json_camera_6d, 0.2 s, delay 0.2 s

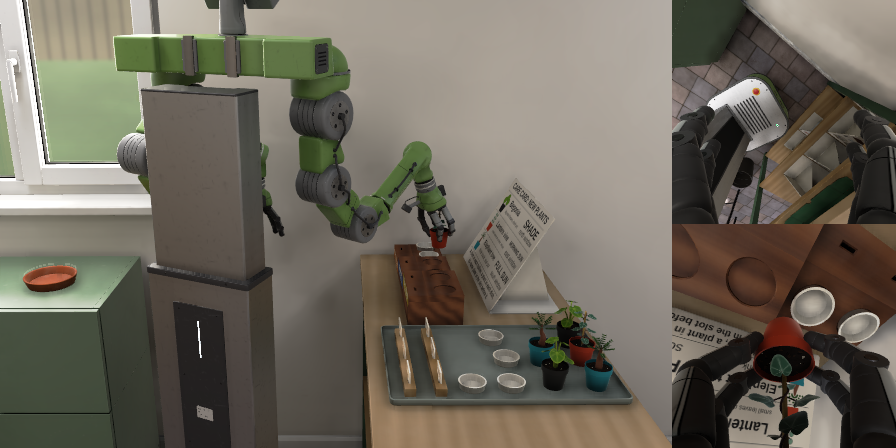R 306 25 2053, 31 85 43, -44 -27 86, 36, tips 19 -26 146, 18 26 146, -18 27 146, -18 -27 146. L -238 35 2096, 1 95 31, 81 -19 55, 126, tips 18 74 147, 18 -74 147, -18 -74 147, -18 74 147. Base. Camera 797, -1 -95 -31
{"right": {"position": [0.306, 0.025, 2.053], "rotation": [-0.844, 0.452, -0.287, -0.437, -0.271, 0.858], "gripper": 0.036, "thumb": [0.019, -0.026, 0.146], "index": [0.018, 0.026, 0.146], "middle": [-0.018, 0.027, 0.146], "ring": [-0.018, -0.027, 0.146]}, "left": {"position": [-0.238, 0.035, 2.096], "rotation": [-0.586, -0.247, 0.772, 0.810, -0.188, 0.555], "gripper": 0.126, "thumb": [0.018, 0.074, 0.147], "index": [0.018, -0.074, 0.147], "middle": [-0.018, -0.074, 0.147], "ring": [-0.018, 0.074, 0.147]}, "base": [0.000, 0.000, 0.000]}

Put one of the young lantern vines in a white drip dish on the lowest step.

{"right": {"position": [0.286, 0.006, 2.141], "rotation": [-0.762, 0.487, -0.427, -0.590, -0.250, 0.767], "gripper": 0.021, "thumb": [0.019, -0.015, 0.143], "index": [0.018, 0.011, 0.142], "middle": [-0.018, 0.011, 0.142], "ring": [-0.018, -0.012, 0.142]}, "left": {"position": [-0.238, 0.035, 2.095], "rotation": [-0.586, -0.245, 0.772, 0.810, -0.188, 0.555], "gripper": 0.126, "thumb": [0.018, 0.074, 0.147], "index": [0.018, -0.074, 0.147], "middle": [-0.018, -0.074, 0.147], "ring": [-0.018, 0.074, 0.147]}, "base": [0.000, 0.000, 0.000]}
